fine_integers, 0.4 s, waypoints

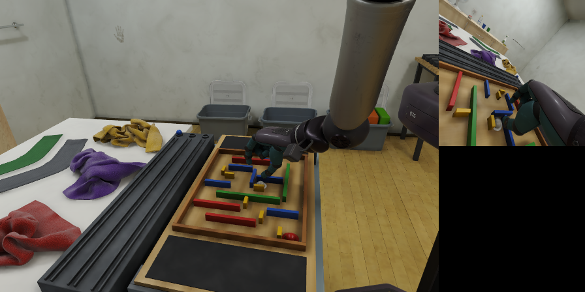R 426 -143 113, 25 -30 -92, 57 -72 39, 20, tips 15 22 124, 15 71 125, 6 44 72, -10 39 64, -21 40 57. Base. Camera 561 451 481, -7 -89 -45, -99 11 -6
42577,-14324,11313,26006,9102,1919,1969,1540,2242,12415,1548,7069,12544,625,4353,7199,-954,3945,6351,-2132,3974,5653,0,0,0

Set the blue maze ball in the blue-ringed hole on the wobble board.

50134,-28097,12996,27047,10439,1177,2002,1555,2202,12417,1544,7063,12541,605,4331,7458,-953,3972,6632,-2088,3937,5895,-7,-14,0
